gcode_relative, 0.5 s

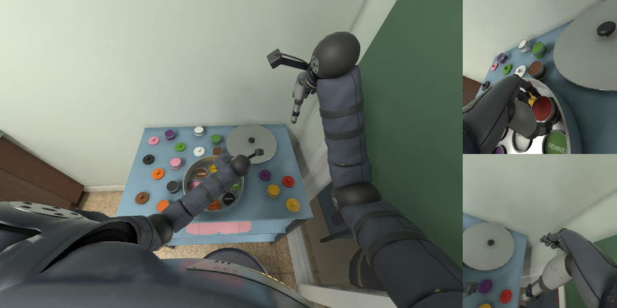R 573 -54 372, 0 0 -100, 100 0 0, 96, tips 15 -12 123, 21 106 124, 4 106 125, -13 107 122, -28 104 102. L 489 141 36, 0 0 -100, -64 -77 0, 32, tips 15 -14 124, 15 -78 126, 6 -45 63, -10 -43 56, -22 -41 51. Base. Camera 119 19 719, 55 15 -82, 27 -96 0

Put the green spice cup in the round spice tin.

T2 G91 G1 X16.0 Y10.9 Z47.3 A0.0 B0.1 C-3.5 S33.0
T2 M100 (middle) 0.0 2.3 7.6
T2 M100 (ring) 0.2 2.7 7.7
T2 M100 (little) -0.5 0.5 2.8
